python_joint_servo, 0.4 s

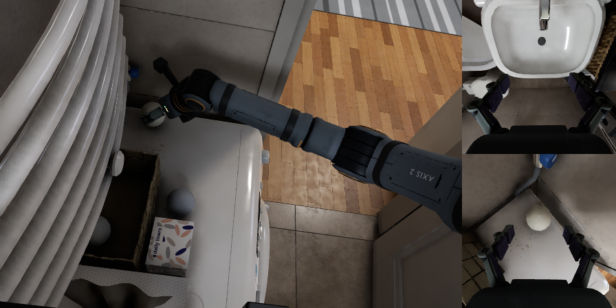R joints 20 42 66 23 -60 29, 581 -610 937, 44 -38 -82, -65 -76 0, 92. L joints 39 57 59 43 -108 -27, 468 626 1076, 0 0 -100, 0 -100 0, 106. Torso joints 813. Camera 457 -30 1659, -7 -55 -83, -99 -8 14
right.servo_j([0.348, 0.739, 1.150, 0.401, -1.044, 0.506])
right.gripper.move(0.092)
left.servo_j([0.675, 0.986, 1.025, 0.754, -1.887, -0.473])
left.gripper.move(0.106)
torso.move(0.813)

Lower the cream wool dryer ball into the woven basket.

right.servo_j([0.388, 0.717, 1.084, 0.385, -1.015, 0.474])
left.servo_j([0.677, 0.985, 1.024, 0.752, -1.888, -0.474])
